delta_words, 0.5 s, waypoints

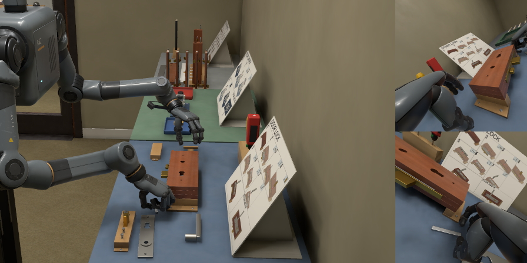R -106 812 1389, -1 100 8, 100 2 -8, 11, tips 18 27 108, 26 65 109, 6 44 75, -13 40 66. L -14 736 1774, 17 93 -32, -75 33 57, 64, tips 17 -6 124, 27 -87 125, 6 -87 124, -13 -40 67. Base. Camera 826, 1 37 93, 100 -3 0

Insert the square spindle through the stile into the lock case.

R down 16 tipaway 0 open 1t500500500i500500500m500500500r500500500 L right 0 open 1t500500500i500500500m500500500r500500500 B500500500
